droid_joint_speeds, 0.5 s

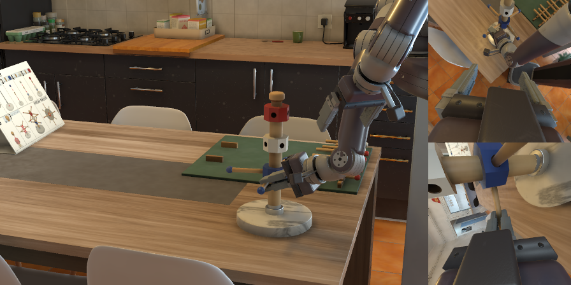R joints -40 81 25 51 98 -67 60, 530 -58 884, 61 -67 -42, -35 24 -91, 11. L joints 19 19 41 82 -135 -58 44, 453 181 1099, 5 -62 -78, -100 -8 0, 94. Torso joints 847. Base. Camera 1072 1366 1445, -26 -92 -29, -96 27 -1

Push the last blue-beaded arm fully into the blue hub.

[0.03, -0.16, 0.15, 0.16, -0.10, 0.04, 0.21, 1.00, 0.00, 0.00, 0.00, 0.00, 0.00, 0.00, 0.00, 0.00, 0.000, 0.000, 0.000, 0.000]
